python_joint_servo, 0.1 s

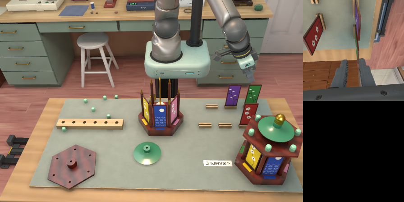R joints -16 13 21 122 28 36 100, 364 323 190, -3 42 -91, -100 -7 0, 21. Torso joints 519. Camera 1188 8 820, -74 -6 -67, -5 100 -4
arm.servo_j([-0.278, 0.222, 0.365, 2.124, 0.497, 0.632, 1.753])
arm.gripper.move(0.021)
torso.move(0.519)

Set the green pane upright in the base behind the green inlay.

arm.servo_j([-0.348, 0.257, 0.368, 2.141, 0.490, 0.528, 1.862])
